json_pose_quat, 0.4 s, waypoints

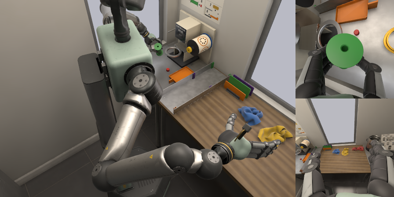R 321 -551 674, 90 32 -29, 33 -94 -3, 126, tips 0 -75 145, 23 74 147, 0 74 147, -23 74 147. L 435 612 158, 53 -33 -78, -85 -26 -46, 33, tips 0 25 144, 23 -19 145, 0 -26 147, -23 -25 147. Base. Camera -100 -846 1317, 18 64 -75, 95 -32 -4
{"right": {"position": [0.321, -0.551, 0.674], "rotation": [0.109, -0.794, -0.126, -0.585], "gripper": 0.126, "thumb": [0.000, -0.075, 0.145], "index": [0.023, 0.074, 0.147], "middle": [0.000, 0.074, 0.147], "ring": [-0.023, 0.074, 0.147]}, "left": {"position": [0.435, 0.612, 0.158], "rotation": [0.044, -0.724, 0.605, -0.328], "gripper": 0.033, "thumb": [0.000, 0.025, 0.144], "index": [0.023, -0.019, 0.145], "middle": [0.000, -0.026, 0.147], "ring": [-0.023, -0.025, 0.147]}, "base": [0.000, 0.000, 0.000]}

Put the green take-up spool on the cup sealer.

{"left": {"position": [0.438, 0.627, 0.169], "rotation": [0.096, -0.646, 0.708, -0.269], "gripper": 0.018, "thumb": [0.000, 0.015, 0.141], "middle": [0.000, -0.017, 0.145], "ring": [-0.023, -0.017, 0.145]}}
